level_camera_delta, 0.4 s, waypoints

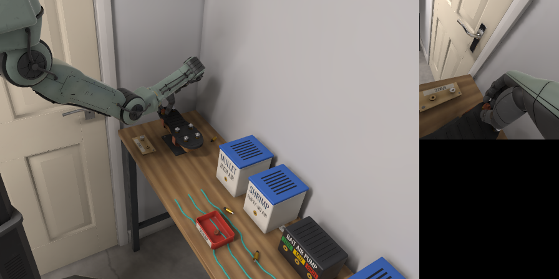R -116 893 1323, 0 100 0, -87 0 49, 17, tips 21 37 148, 31 73 149, 8 73 150, -13 51 67. Base. Camera 1014, 6 62 79, 100 -9 0

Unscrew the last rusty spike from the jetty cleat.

R500501499500567500505t499498500i500503500m500503500r500499506 B500500500
